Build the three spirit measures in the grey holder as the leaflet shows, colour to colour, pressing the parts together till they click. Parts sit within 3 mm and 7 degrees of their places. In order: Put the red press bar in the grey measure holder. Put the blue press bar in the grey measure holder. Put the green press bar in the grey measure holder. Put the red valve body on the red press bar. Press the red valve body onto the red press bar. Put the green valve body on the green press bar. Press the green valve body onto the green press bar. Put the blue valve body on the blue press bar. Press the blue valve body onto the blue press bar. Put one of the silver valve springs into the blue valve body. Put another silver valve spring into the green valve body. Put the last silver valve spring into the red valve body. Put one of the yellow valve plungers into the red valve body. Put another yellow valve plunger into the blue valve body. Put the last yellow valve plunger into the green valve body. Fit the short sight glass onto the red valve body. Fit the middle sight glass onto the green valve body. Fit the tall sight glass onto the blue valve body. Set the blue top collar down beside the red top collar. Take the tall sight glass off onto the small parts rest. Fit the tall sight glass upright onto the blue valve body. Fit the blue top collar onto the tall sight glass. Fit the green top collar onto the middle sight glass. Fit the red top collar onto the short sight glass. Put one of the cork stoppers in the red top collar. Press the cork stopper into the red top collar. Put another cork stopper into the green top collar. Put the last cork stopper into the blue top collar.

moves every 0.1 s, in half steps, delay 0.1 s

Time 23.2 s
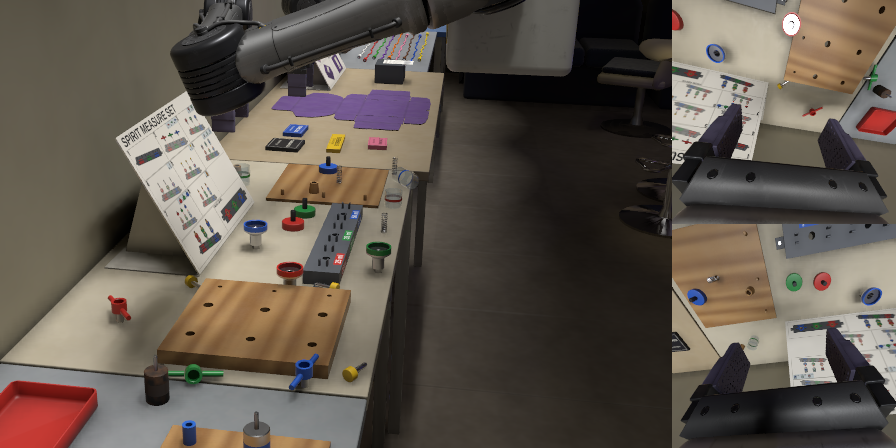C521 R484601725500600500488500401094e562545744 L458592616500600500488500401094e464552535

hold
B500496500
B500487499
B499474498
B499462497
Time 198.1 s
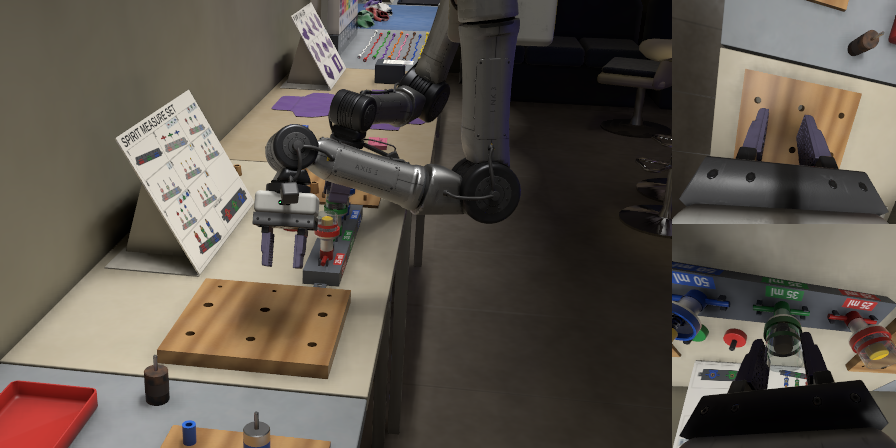C521 R504644670482598496520500402040e553606742 L483634559495590457401500512037e564611591

R503500500
hold
hold
hold
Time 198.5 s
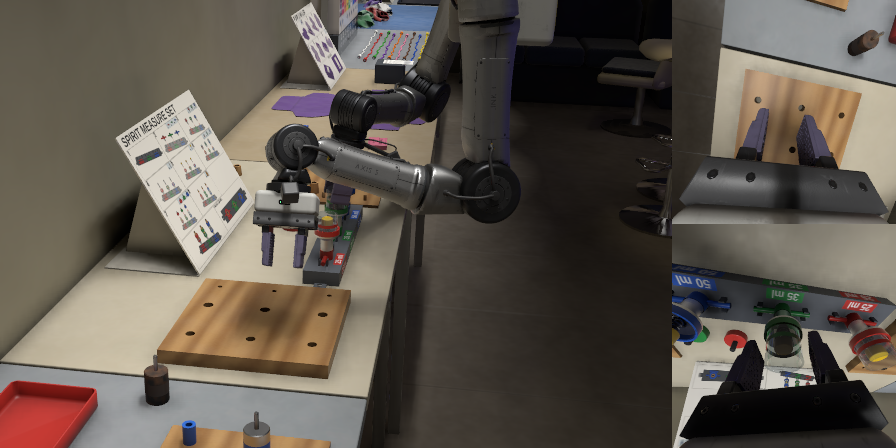C521 R504644670483598497520500402056e553606742 L483634559495590457401500512037e564611591

hold
R500472500500500500507
R502442504500502500500e485494507
R512426528499512501500
R526430557500522506500
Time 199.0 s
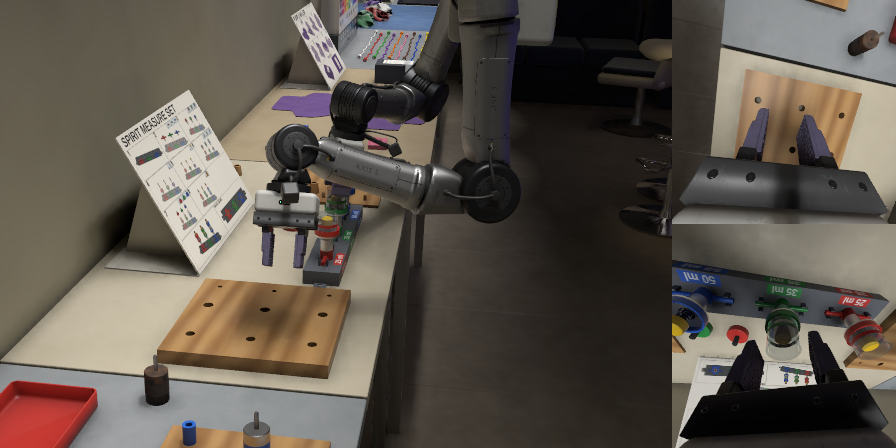C521 R504636670483598497519500402063e552605744 L483634559495590457401500512037e564611591

R545466586500532508500
R554506603500540511500
R558526610500544511500
R557530612503544511500e600464586
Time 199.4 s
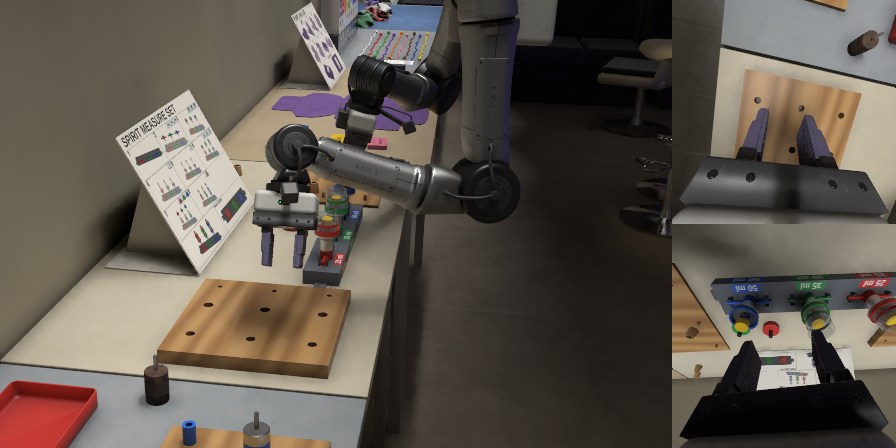C521 R514631690476597501493500400063e570602760 L483634559495590457401500512037e564611591

R555530610503542511500
R555530610503542511500
R558530610506542511500
R557528609506542511500e575436563
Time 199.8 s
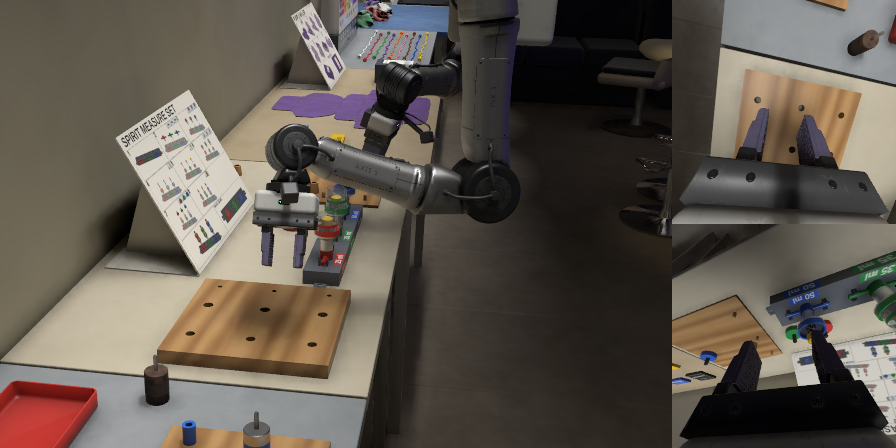C521 R526637714470595512462500408063e590590776 L483634559495590457401500512037e564611591

R557528609507542510500e564432558
R557528612507542510500e557430551
R558528610507542510500e549430544
R558528610509542508500e539436537
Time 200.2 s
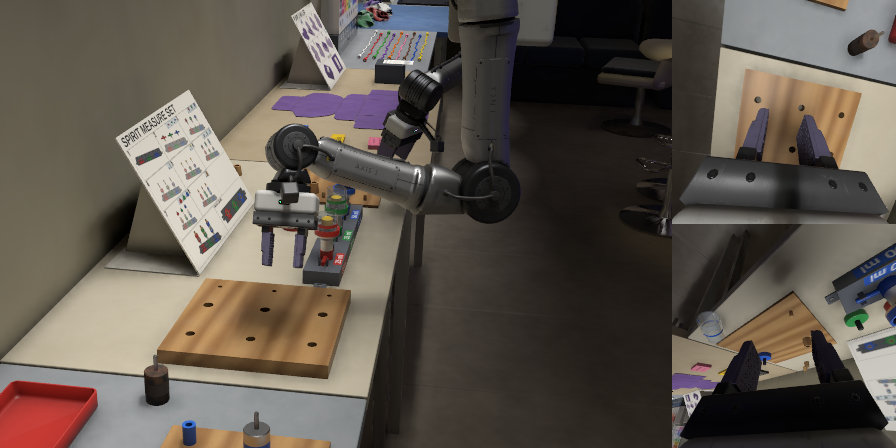C521 R539643738469591527435500424063e603575788 L483634559495590457401500512037e564611591

R557528606510542507500e532442530
R554530598509538505500
R542532575507530504500
R528530549506520503500
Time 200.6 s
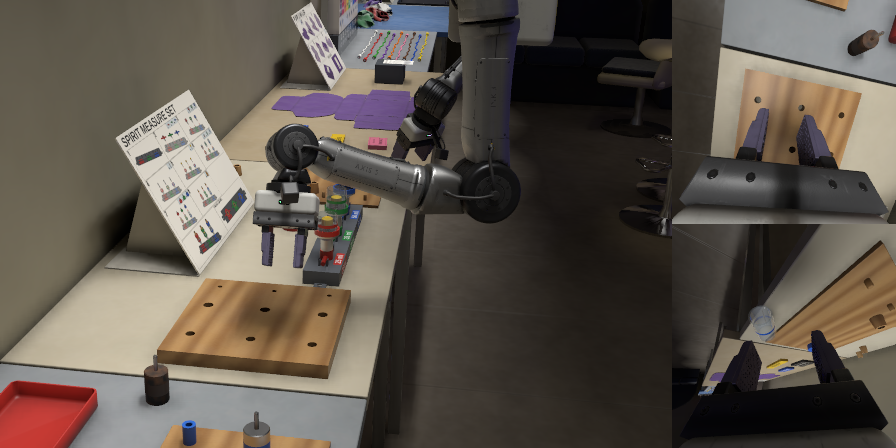C521 R550650760474588541415500447063e608565793 L483634559495590457401500512037e564611591

R513518521
R503506506
hold
hold
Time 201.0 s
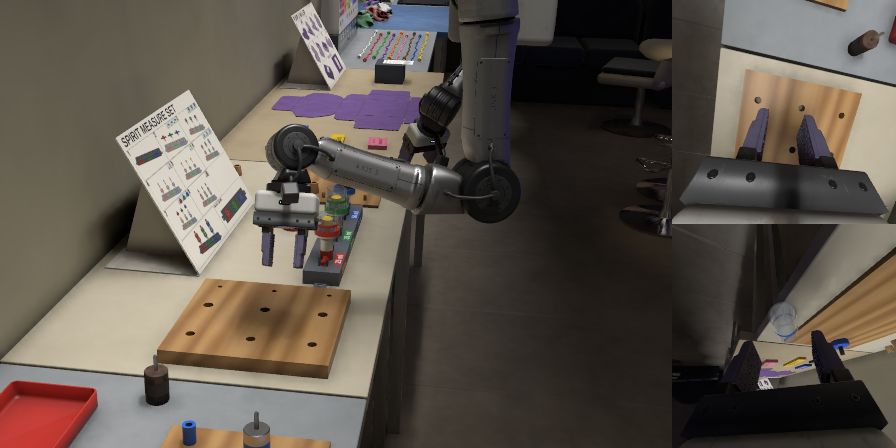C521 R553653765476587544412500452063e609565792 L483634559495590457401500512037e564611591

R493524510
R486548520
R484556526
R485554527
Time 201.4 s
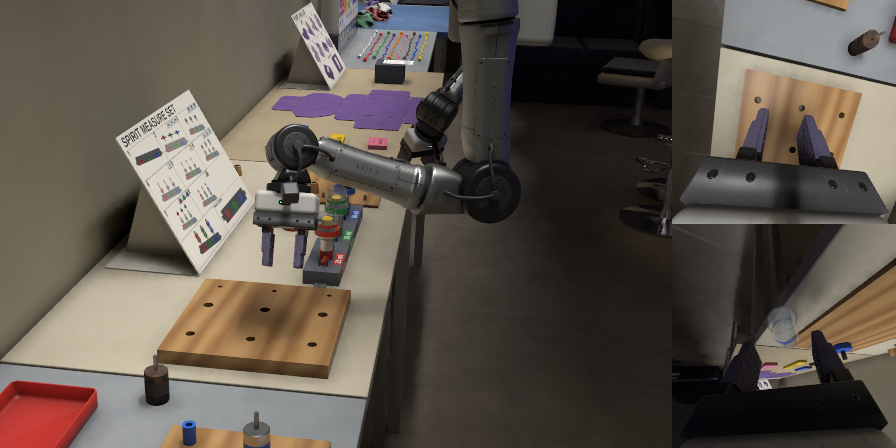C521 R551660768476587544412500452063e608569790 L483634559495590457401500512037e564611591

R489542523e488520492
R492528514e490512496
R496514507
hold
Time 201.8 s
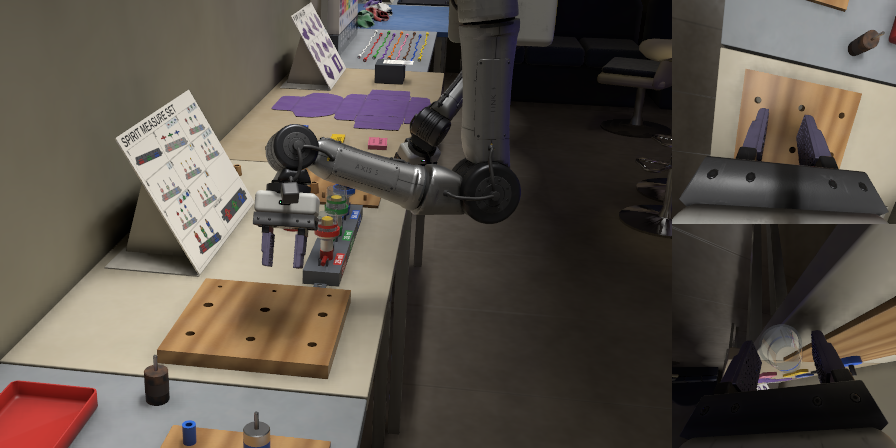C521 R549668772476587544412500452063e607572788 L483634559495590457401500512037e564611591

hold
R500500500500500500460
R500500500500500500460
R500500500500500500460
hold
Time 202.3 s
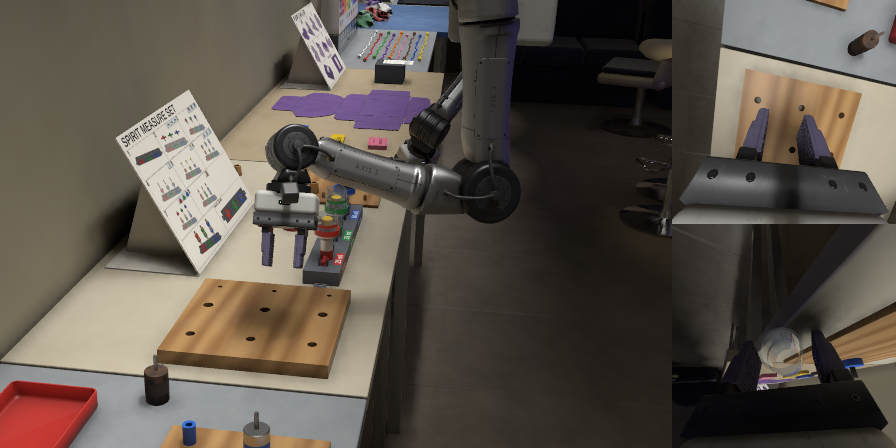C521 R549668772476587544412500452056e607572788 L483634559495590457401500512037e564611591

R500500500500500500460
R500500500500500500460
R500500500500500500490
R500500500500500500490
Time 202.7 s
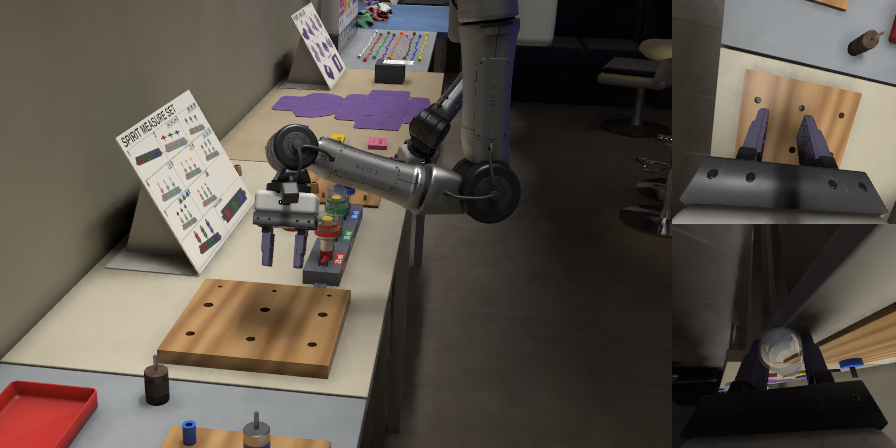C521 R549668772476587544412500452040e607572788 L483634559495590457401500512037e564611591

R500500500500500500490
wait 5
R497470494496500499500
R493440485491500495500
R476426458477500486500
R458426428460500478500
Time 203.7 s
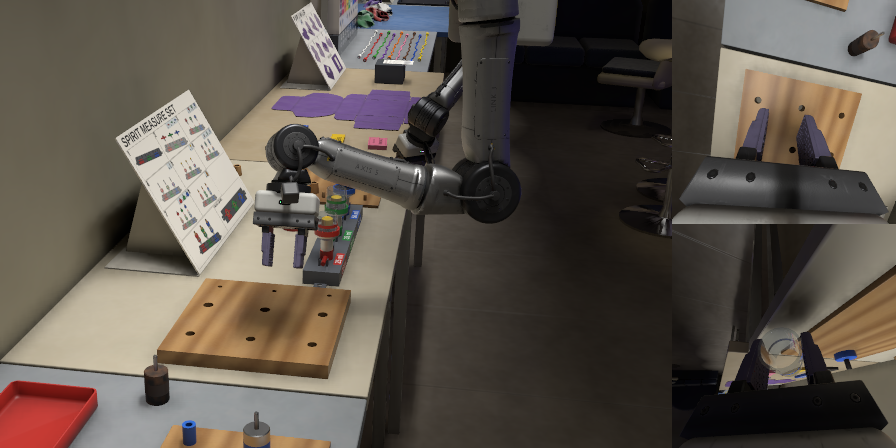C521 R546658768480591536412500452040e605566793 L483634559495590457401500512037e564611591

R446438402447498472500e444496521
R442450390443498468500e436520506
R439454384438498466500
R439454381437496465500
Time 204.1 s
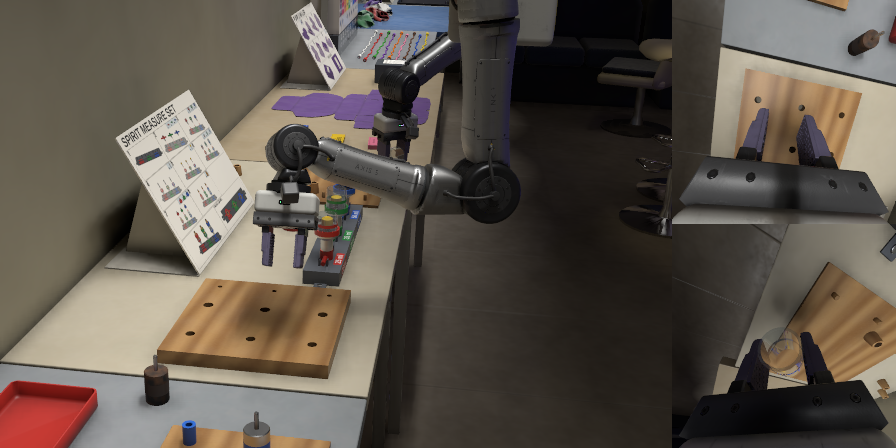C521 R535646745503600496413500451040e592569795 L483634559495590457401500512037e564611591

R437452383437496465500
R437448383437498465500
R437446383438498463500
R439448387438498463500
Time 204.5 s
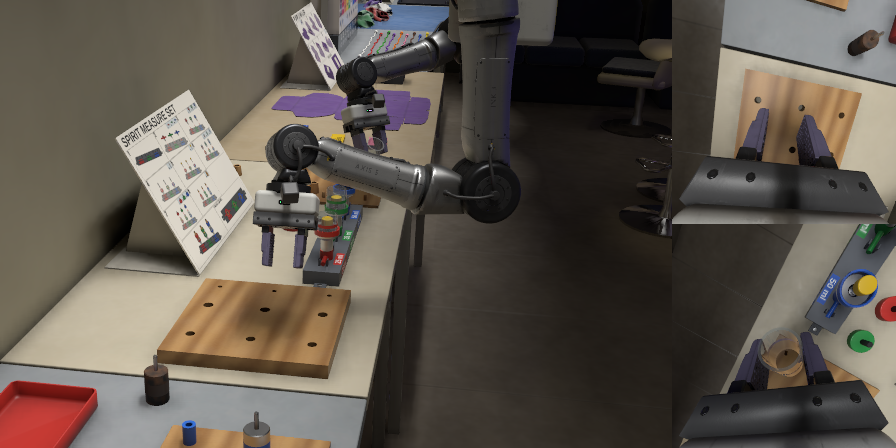C521 R522635720528584453414501449040e576583785 L483634559495590457401500512037e564611591

R441458394441498466500
R446474405448498470500
R466504434464498480500
R481528465480500489500
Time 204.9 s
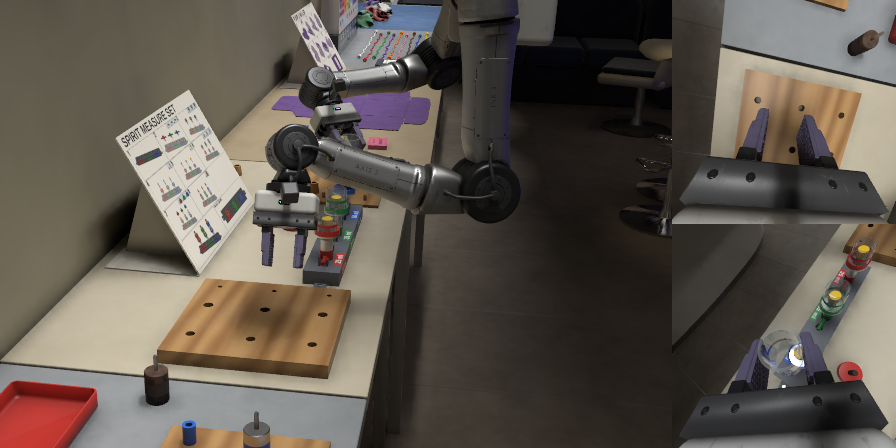C521 R511630700545553428415500447040e563595770 L483634559495590457401500512037e564611591

R494526489
R500510497499500499500
hold
hold
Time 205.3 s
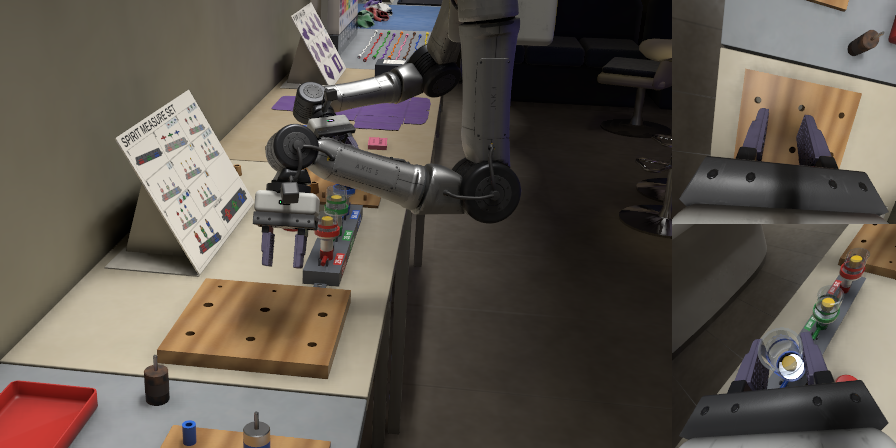C521 R510633699546549426415500447040e562596767 L483634559495590457401500512037e564611591

R499510501
R499522501
R499528499
R500530497
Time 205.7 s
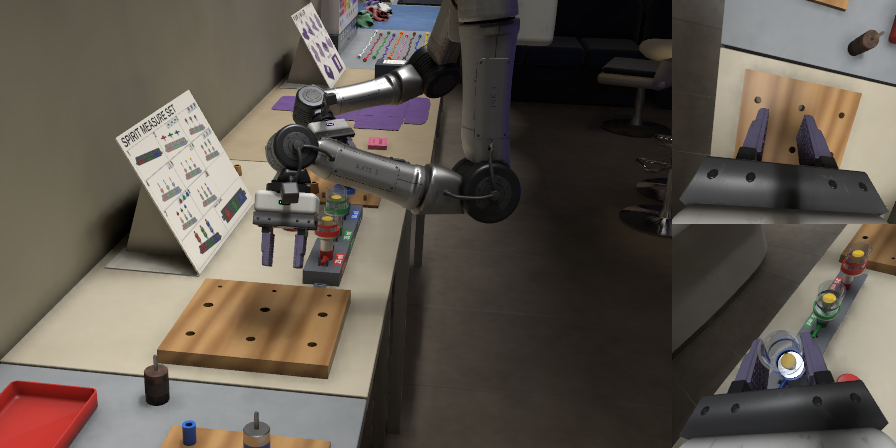C521 R510637699546549426415500447040e561597766 L483634559495590457401500512037e564611591

R500530500
R500530503
R500522500
R500514497
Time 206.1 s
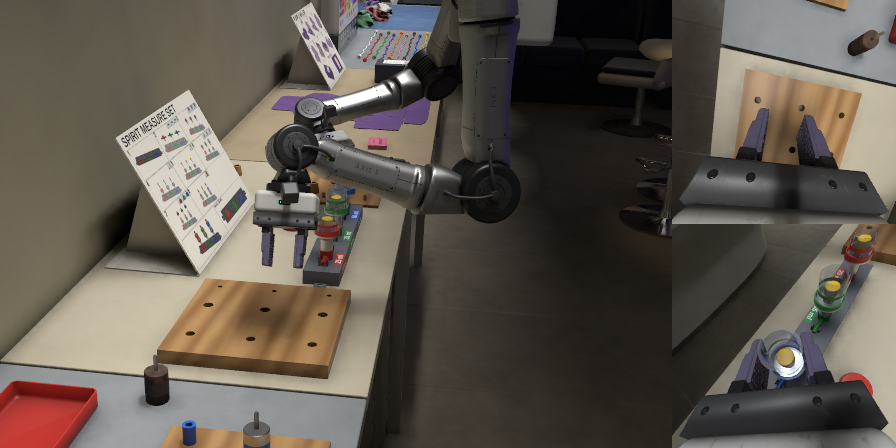C521 R510642699546549426415500447040e561598764 L483634559495590457401500512037e564611591

R503514497
R504516496
hold
hold
hold
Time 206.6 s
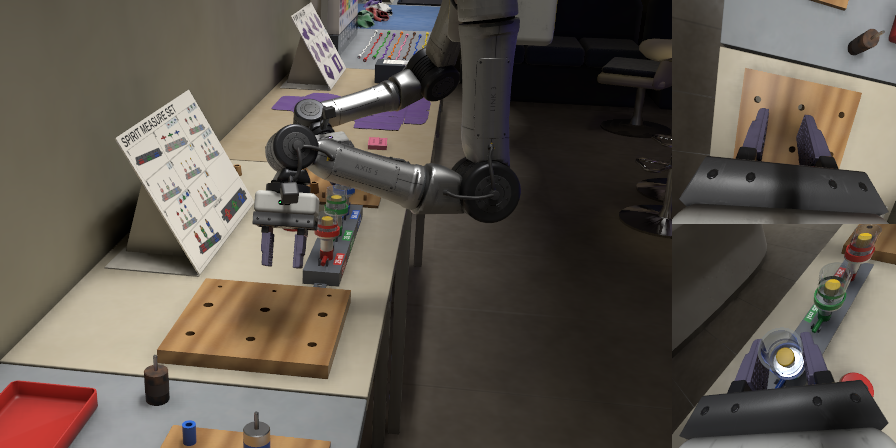C521 R510642699546549426415500447040e561598764 L483634559495590457401500512037e564611591

R503508497
R501502499501500501516
R501500499
hold
hold
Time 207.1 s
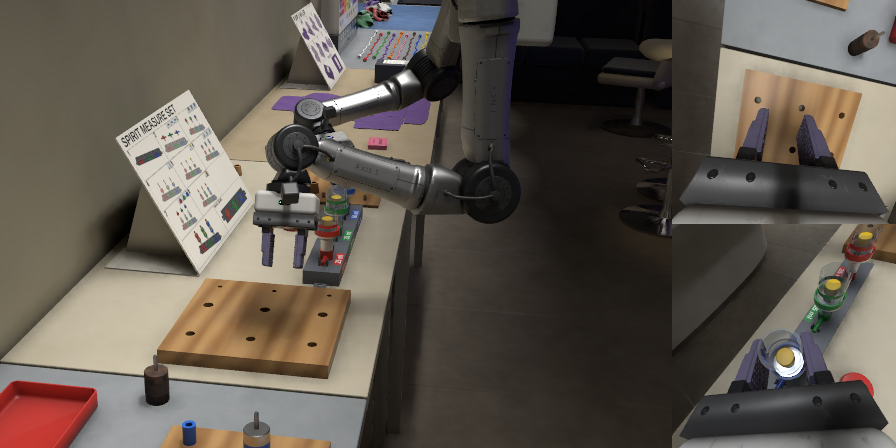C521 R510643699546550426415500447047e561598764 L483634559495590457401500512037e564611591

R500500500
hold
hold
hold
R500474500
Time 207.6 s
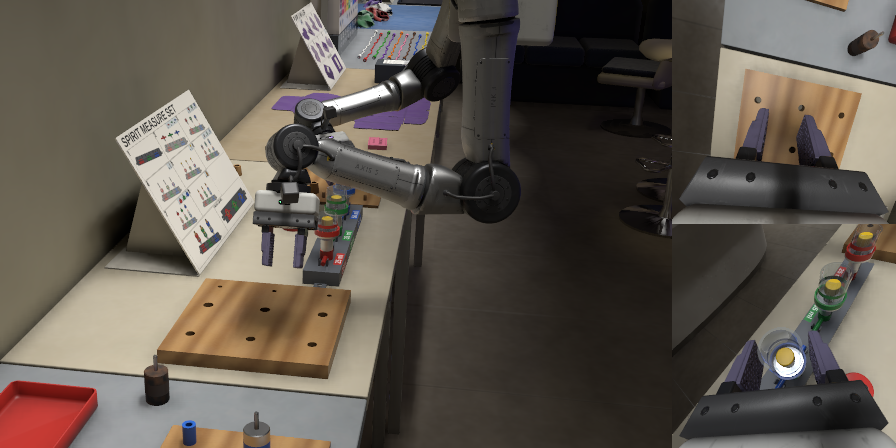C521 R510643699546550426415500447056e561598764 L483634559495590457401500512037e564611591

R499446501500500500478
R497418509501500501500
R498406520504500504500
R496434557516500509500
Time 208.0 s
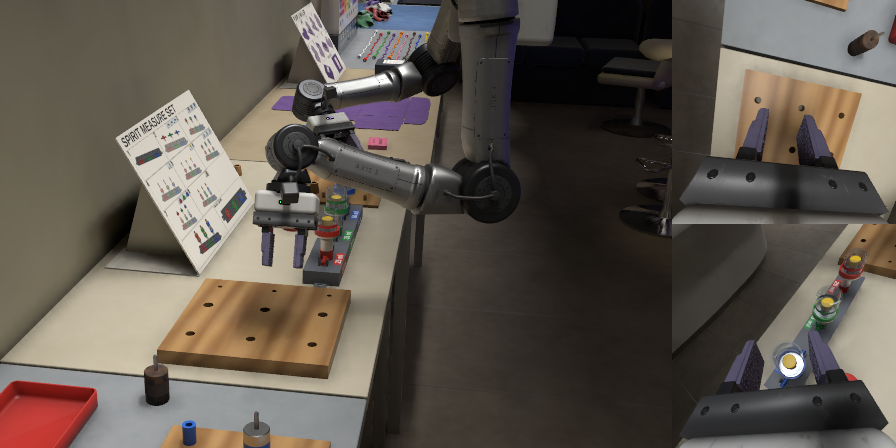C521 R509627701545552427415500447051e561594770 L483634559495590457401500512037e564611591

R491474594524500515500
R489510613530500518500
R488534618532500519500
R488544615532500519500
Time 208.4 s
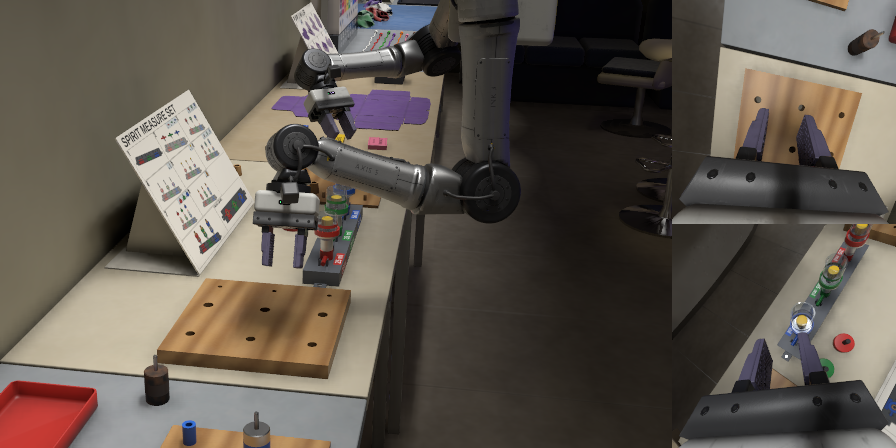C521 R507627723537571440415500447034e564584783 L483634559495590457401500512037e564611591

R489544616532500519500
R488542618533500520500
R488542618533500520500
R488542618533500520500
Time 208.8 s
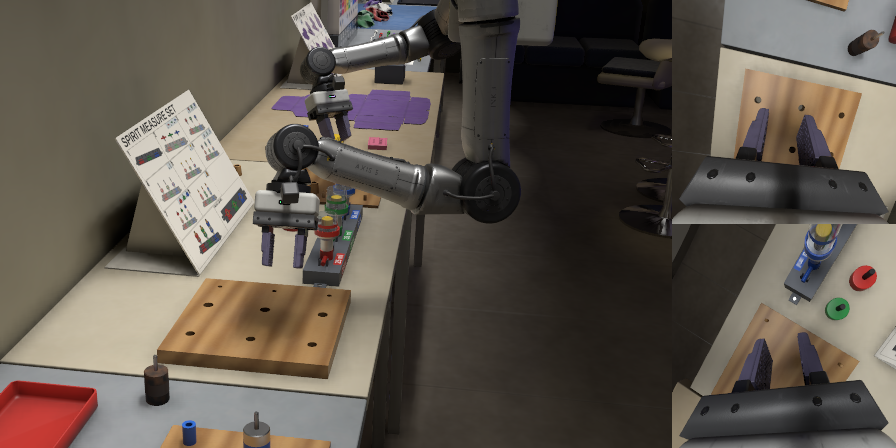C521 R504636749525588460415500447034e569576791 L483634559495590457401500512037e564611591

R488542618533500520500
R488540618533500520500
R486540616532500519500
R487540612532500519500
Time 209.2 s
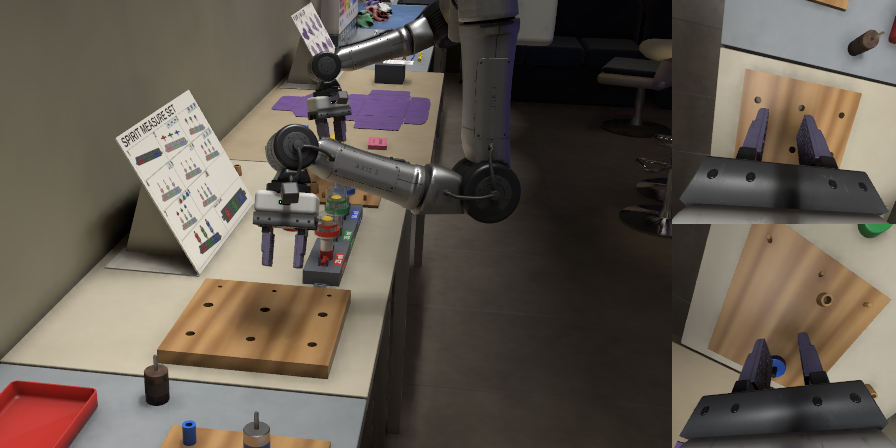C521 R501645775511598482415500447034e572571795 L483634559495590457401500512037e564611591

R489540602530500518500
R492538578523500514500
R496534548514500508500
R498522520
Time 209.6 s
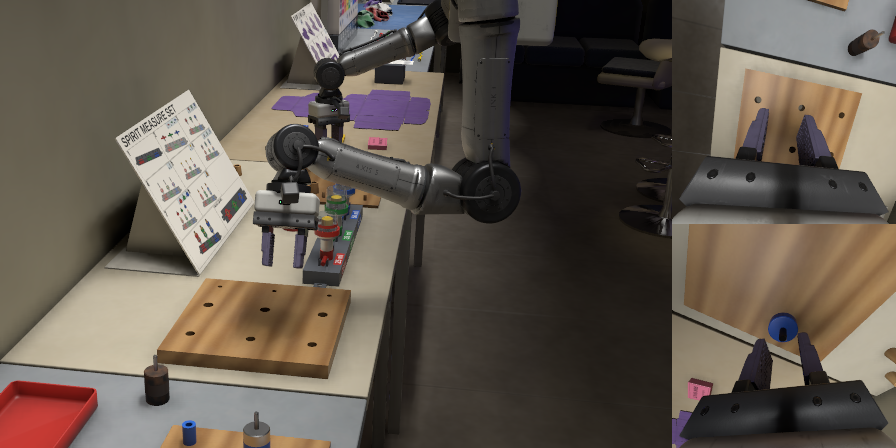C521 R500653792501600499415501447034e573571795 L483634559495590457401500512037e564611591

hold
R500500500501500501500
R500500500
hold
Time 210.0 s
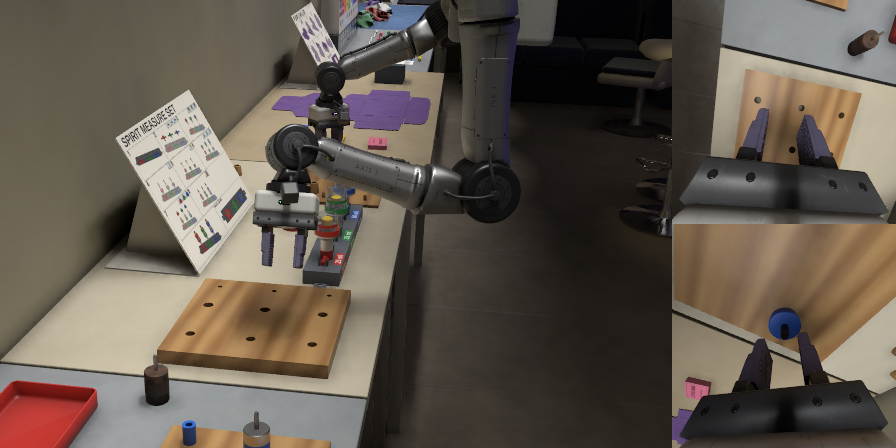C521 R500654793501600500415501447034e573572795 L483634559495590457401500512037e564611591

R499506499
R500528497
R500552497
R500554497
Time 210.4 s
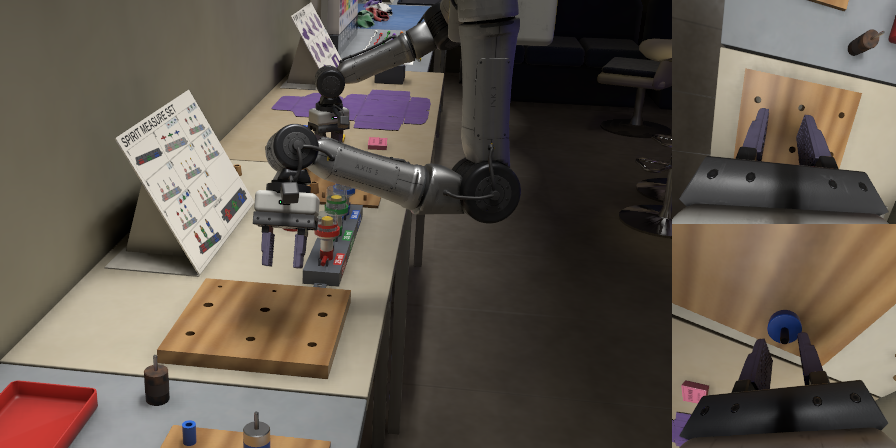C521 R499660793501600500415501447034e571575792 L483634559495590457401500512037e564611591

R499540499
R500520500
hold
hold
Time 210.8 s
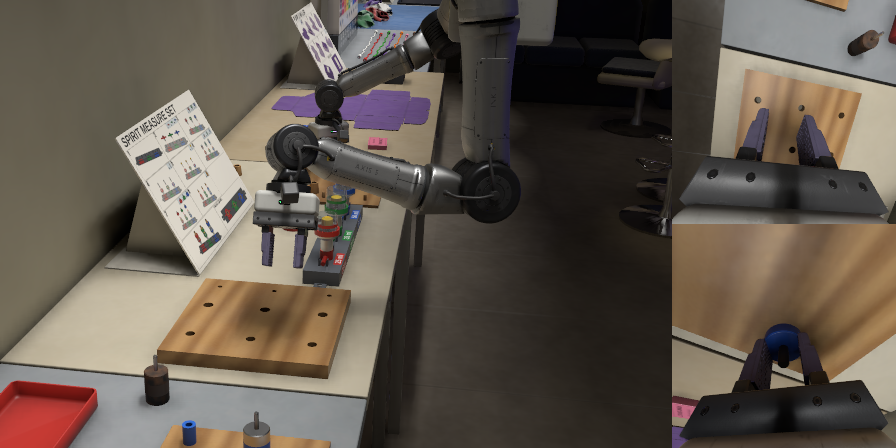C521 R499665792500600500415500447034e570578790 L483634559495590457401500512037e564611591

R501500501500500500466
hold
hold
hold
hold
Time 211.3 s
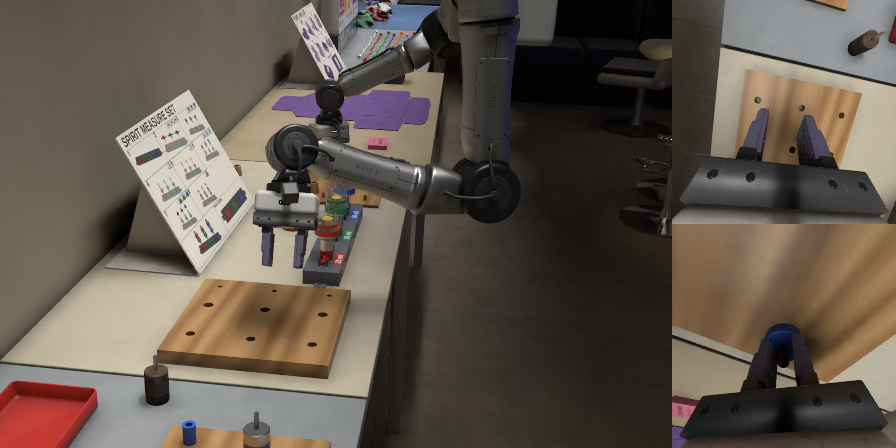C521 R500665792500600500415500447013e570578790 L483634559495590457401500512037e564611591

hold
hold
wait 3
R500472494
R500442483500494500500
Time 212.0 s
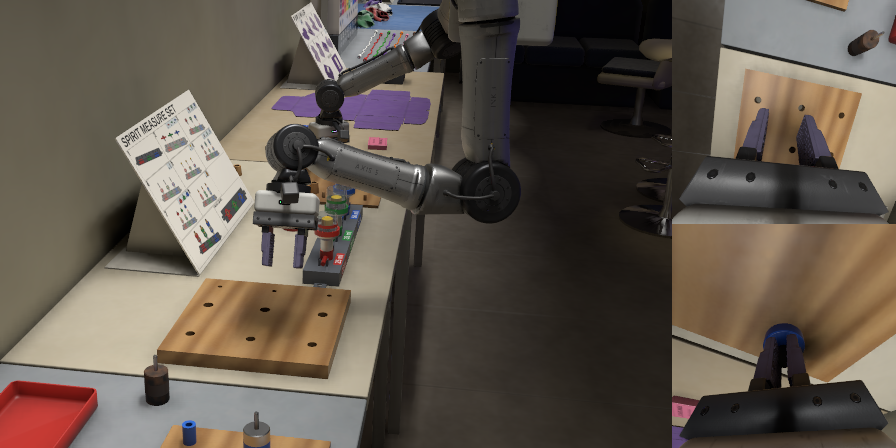C521 R500665792501600500415500447011e571577791 L483634559495590457401500512037e564611591

R504424455500482500500
R509422421500470500500
R511436395499460499500
R512450382499456499500
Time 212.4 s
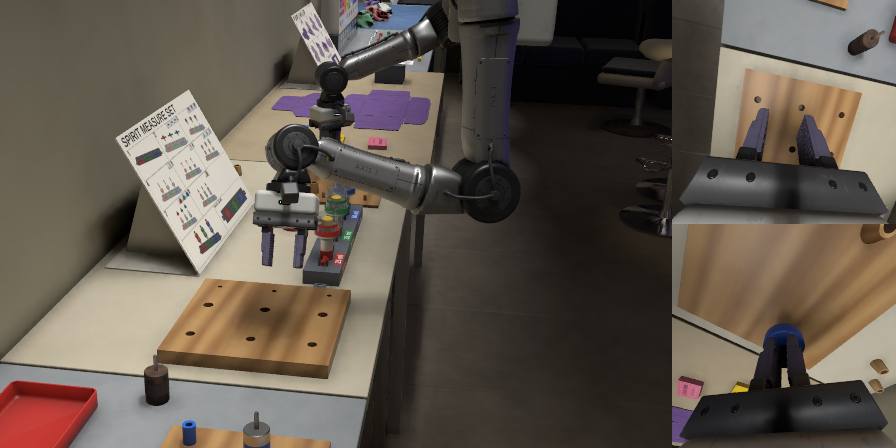C521 R501648780500600501425500434011e574570796 L483634559495590457401500512037e564611591

R512458377499454499500
R511458375499452499500
R509458377497452500500
R511458378500454500500
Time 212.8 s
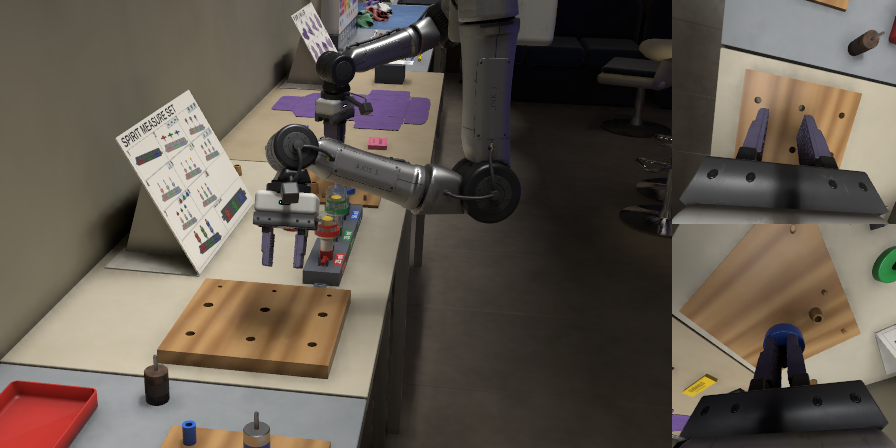C521 R503639753500600500452500412011e571574793 L483634559495590457401500512037e564611591

R511458378500454500500
R512458377499454499500
R512458379499454499500
R511460381500454500500
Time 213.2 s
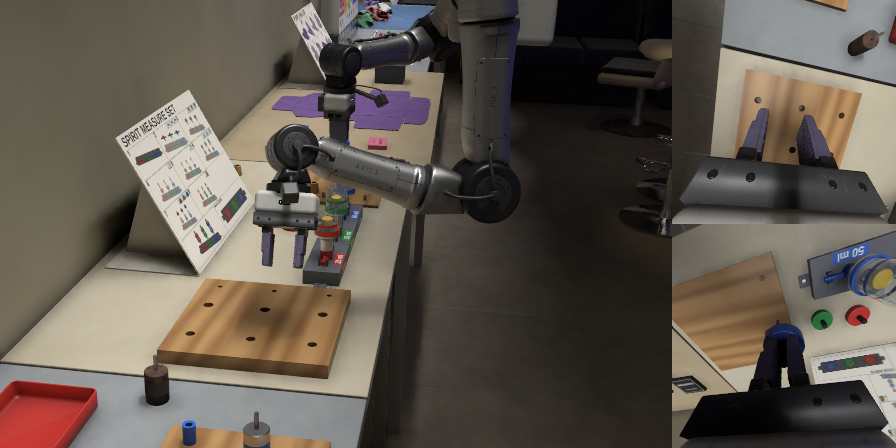C521 R506629727500600500485500401011e561583784 L483634559495590457401500512037e564611591

R510470385500456500500e436538439
R510484396500462500500e442534439
R508512430500474500500
R505534463499486499500
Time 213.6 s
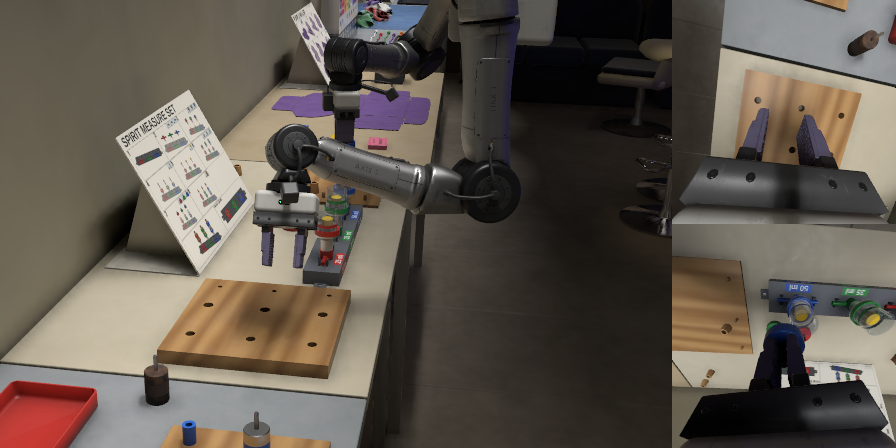C521 R508624703500600500516500401011e550590772 L483634559495590457401500512037e564611591

R504528487499494499500
hold
R500500500
hold
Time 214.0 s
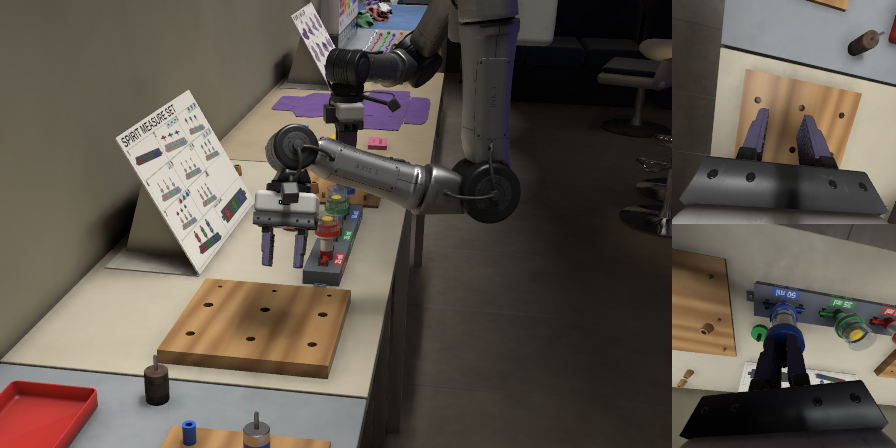C521 R509629700500600500520500402011e550591770 L483634559495590457401500512037e564611591

R500502500
R499508501499500501500
R499514501500500503500
R499518501
R499518499
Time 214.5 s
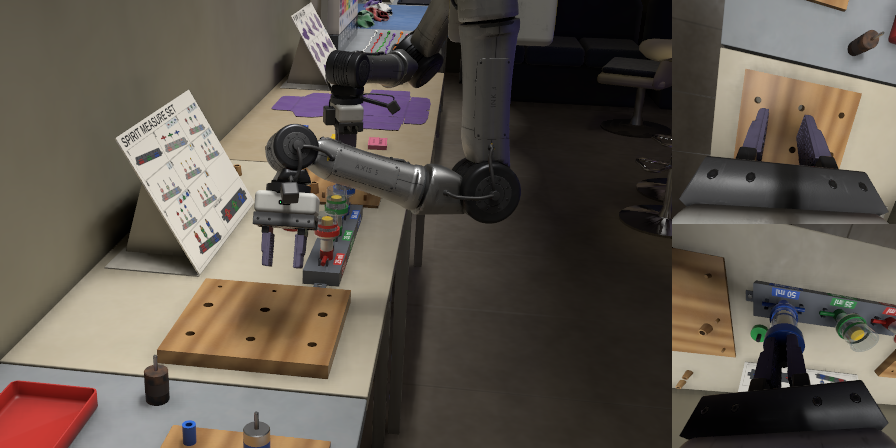C521 R509631701499600500520500402011e551592770 L483634559495590457401500512037e564611591

R499518499
R500516500
R500518500
R501520501
